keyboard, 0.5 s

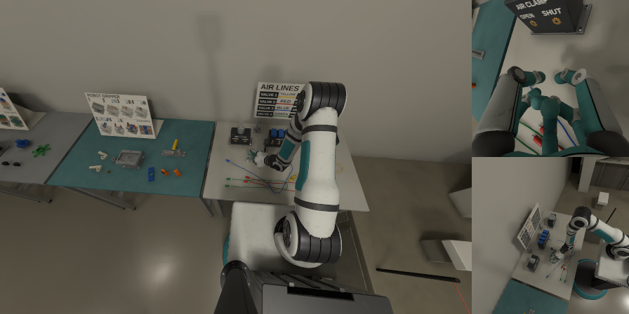R 102 863 511, -51 68 53, 42 73 -54, 29, tips 0 -27 147, 23 -7 147, -10 -14 110, 13 -19 86, -23 -7 146. Base. Camera 940, 0 86 51, 100 0 0

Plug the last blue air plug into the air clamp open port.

> a85 f20 s17 i1 q16 l3 z2
